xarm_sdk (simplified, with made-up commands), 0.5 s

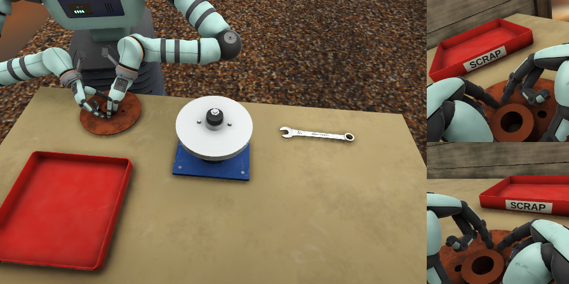R 389 7 27, 12 76 -64, 99 -16 0, 44, tips 13 1 104, 13 78 105, 5 37 63. L 393 30 28, -7 -43 -90, -99 17 0, 44, tips 13 -1 104, 13 -77 106, 6 -37 62. Base. Camera 977 268 638, -55 10 -83, 14 99 3
right.set_servo_cartesian([388.8, 6.7, 26.6, -179.8, -49.9, 80.7])
right.set_gripper_position(460)
right.move_thumb(12.5, 1.1, 104.4)
right.move_index(13.0, 77.7, 104.8)
right.move_middle(5.3, 36.8, 62.5)
left.set_servo_cartesian([392.6, 29.8, 28.0, -179.9, -25.6, -99.8])
left.set_gripper_position(463)
left.move_thumb(13.0, -0.7, 104.4)
left.move_index(12.9, -77.5, 105.5)
left.move_middle(5.6, -36.9, 62.4)
base.move(0.0, 0.0, 0.0)

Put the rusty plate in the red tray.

right.set_servo_cartesian([388.8, 6.6, 20.6, -179.8, -49.9, 80.6])
right.set_gripper_position(386)
right.move_thumb(12.5, 6.1, 104.4)
right.move_index(13.0, 70.7, 104.8)
right.move_middle(5.3, 36.9, 62.0)
left.set_servo_cartesian([391.5, 29.9, 21.6, -179.9, -25.6, -99.7])
left.set_gripper_position(405)
left.move_thumb(13.0, -5.7, 104.4)
left.move_index(13.0, -73.5, 105.5)
left.move_middle(5.6, -37.0, 61.9)
base.move(0.0, -0.1, 0.0)
